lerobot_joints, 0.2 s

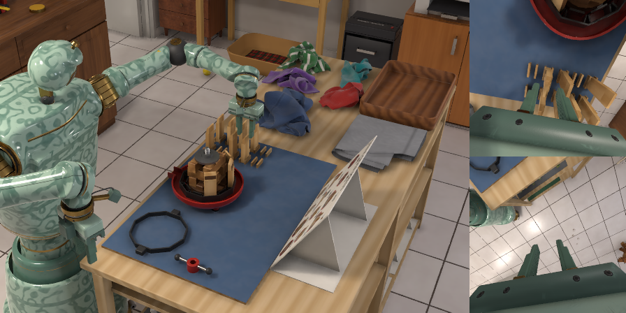R joints 144 52 -113 81 -115 130 -93, 536 -370 293, 0 1 -100, 95 -30 0, 34. L joints 134 69 -123 86 -113 105 -110, 514 488 128, -1 2 -100, -100 1 1, 34. Torso joints 217. Base. Camera 1311 -1154 1297, -37 73 -57, 89 46 1
{"right_j1.pos": 143.9, "right_j2.pos": 52.2, "right_j3.pos": -112.7, "right_j4.pos": 80.8, "right_j5.pos": -114.6, "right_j6.pos": 129.8, "right_j7.pos": -92.9, "right_grip.pos": 31, "left_j1.pos": 134.2, "left_j2.pos": 69.0, "left_j3.pos": -123.4, "left_j4.pos": 85.9, "left_j5.pos": -113.2, "left_j6.pos": 105.1, "left_j7.pos": -110.2, "left_grip.pos": 31, "t1.pos": 217.4, "forward.pos": 0.0, "left.pos": 0.0, "turn_left.pos": 0.0}

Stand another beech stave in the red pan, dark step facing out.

{"right_j1.pos": 143.9, "right_j2.pos": 52.2, "right_j3.pos": -112.7, "right_j4.pos": 80.9, "right_j5.pos": -114.6, "right_j6.pos": 129.8, "right_j7.pos": -92.9, "right_grip.pos": 31, "left_j1.pos": 131.0, "left_j2.pos": 69.3, "left_j3.pos": -122.8, "left_j4.pos": 86.4, "left_j5.pos": -112.5, "left_j6.pos": 101.4, "left_j7.pos": -108.3, "left_grip.pos": 31, "t1.pos": 217.3, "forward.pos": 0.1, "left.pos": -0.1, "turn_left.pos": 0.0}
